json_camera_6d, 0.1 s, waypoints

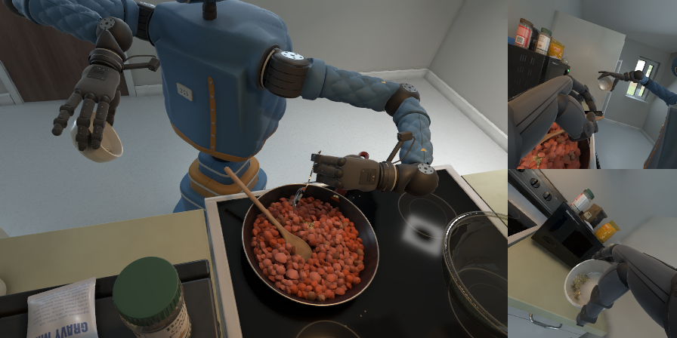R -309 -69 622, -21 93 30, 11 33 -94, 96, tips 11 -14 120, 29 110 121, 6 107 127, -22 144 97. L 134 -20 685, -76 -20 62, 64 -11 76, 0, tips 15 -36 108, 24 -51 109, 6 -44 69, -13 -41 62. Camera 644, 8 -68 -73
{"right": {"position": [-0.309, -0.069, 0.622], "rotation": [0.972, 0.159, 0.174, 0.115, 0.325, -0.939], "gripper": 0.096, "thumb": [0.011, -0.014, 0.120], "index": [0.029, 0.110, 0.121], "middle": [0.006, 0.107, 0.127], "ring": [-0.022, 0.144, 0.097]}, "left": {"position": [0.134, -0.020, 0.685], "rotation": [0.081, -0.974, -0.211, 0.644, -0.111, 0.757], "gripper": 0.000, "thumb": [0.015, -0.036, 0.108], "index": [0.024, -0.051, 0.109], "middle": [0.006, -0.044, 0.069], "ring": [-0.013, -0.041, 0.062]}}

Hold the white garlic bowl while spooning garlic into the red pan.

{"right": {"position": [-0.309, -0.070, 0.621], "rotation": [0.972, 0.158, 0.174, 0.115, 0.325, -0.939], "gripper": 0.092, "thumb": [0.012, 0.003, 0.125], "index": [0.028, 0.098, 0.125], "middle": [0.006, 0.094, 0.128], "ring": [-0.022, 0.144, 0.097]}, "left": {"position": [0.119, -0.026, 0.671], "rotation": [0.047, -0.990, -0.131, 0.729, -0.055, 0.682], "gripper": 0.000, "thumb": [0.017, -0.040, 0.106], "index": [0.024, -0.047, 0.107], "middle": [0.006, -0.044, 0.069], "ring": [-0.013, -0.040, 0.062]}}
